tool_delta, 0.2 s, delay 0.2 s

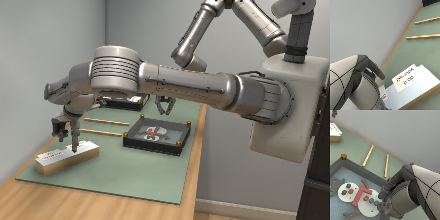R 33 515 1365, 0 100 0, -92 0 38, 5, tips 17 40 134, 25 61 135, 7 62 136, -11 43 72. L -304 551 1089, 0 100 1, 73 1 -69, 50, tips 11 -5 134, 16 -97 136, 7 -47 80, -11 -44 71. Base. Camera 635, 2 35 94, 100 -6 0

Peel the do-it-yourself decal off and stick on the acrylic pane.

R500500500500500500501t500500500i500500500m500500500r500500500 L500500493497500485498t501497500i500502500m500500500r500500499 B500500500
